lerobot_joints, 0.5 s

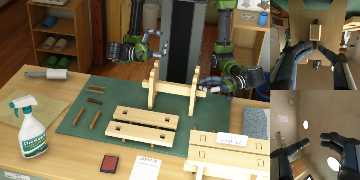R joints 1 14 111 90 -88 -69, 501 -11 354, -12 75 65, -21 -66 73, 26, tips 0 -22 130, 12 20 130, -12 21 130. L joints 26 5 110 76 -85 -165, 496 173 137, -7 -96 -26, 100 -8 4, 14, tips 0 16 145, 12 -15 146, -12 -15 146. Torso joints 559. Base. Camera 1877 193 1058, -79 -19 -58, -24 97 2
{"right_j1.pos": 0.7, "right_j2.pos": 14.3, "right_j3.pos": 110.7, "right_j4.pos": 90.4, "right_j5.pos": -87.7, "right_j6.pos": -68.7, "right_grip.pos": 20, "right_thumb_x.pos": 0.0, "right_thumb_y.pos": -22.3, "right_thumb_z.pos": 129.9, "right_index_x.pos": 11.5, "right_index_y.pos": 20.4, "right_index_z.pos": 130.0, "right_middle_x.pos": -11.5, "right_middle_y.pos": 20.8, "right_middle_z.pos": 130.4, "left_j1.pos": 25.7, "left_j2.pos": 5.4, "left_j3.pos": 109.9, "left_j4.pos": 76.4, "left_j5.pos": -84.6, "left_j6.pos": -164.6, "left_grip.pos": 11, "left_thumb_x.pos": 0.0, "left_thumb_y.pos": 16.3, "left_thumb_z.pos": 145.4, "left_index_x.pos": 11.5, "left_index_y.pos": -15.0, "left_index_z.pos": 146.1, "left_middle_x.pos": -11.5, "left_middle_y.pos": -14.9, "left_middle_z.pos": 146.2, "t1.pos": 558.5, "forward.pos": 0.0, "left.pos": 0.0, "turn_left.pos": 0.0}

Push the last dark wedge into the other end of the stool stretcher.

{"right_j1.pos": 0.7, "right_j2.pos": 14.3, "right_j3.pos": 110.9, "right_j4.pos": 90.4, "right_j5.pos": -87.7, "right_j6.pos": -68.6, "right_grip.pos": 21, "right_thumb_x.pos": 0.0, "right_thumb_y.pos": -22.9, "right_thumb_z.pos": 129.7, "right_index_x.pos": 11.5, "right_index_y.pos": 20.6, "right_index_z.pos": 130.1, "right_middle_x.pos": -11.5, "right_middle_y.pos": 20.9, "right_middle_z.pos": 130.3, "left_j1.pos": 30.1, "left_j2.pos": 8.7, "left_j3.pos": 107.5, "left_j4.pos": 78.3, "left_j5.pos": -88.6, "left_j6.pos": -164.6, "left_grip.pos": 12, "left_thumb_x.pos": 0.0, "left_thumb_y.pos": 16.0, "left_thumb_z.pos": 145.3, "left_index_x.pos": 11.5, "left_index_y.pos": -15.9, "left_index_z.pos": 146.1, "left_middle_x.pos": -11.5, "left_middle_y.pos": -15.9, "left_middle_z.pos": 146.1, "t1.pos": 558.5, "forward.pos": 0.0, "left.pos": 0.1, "turn_left.pos": 0.0}
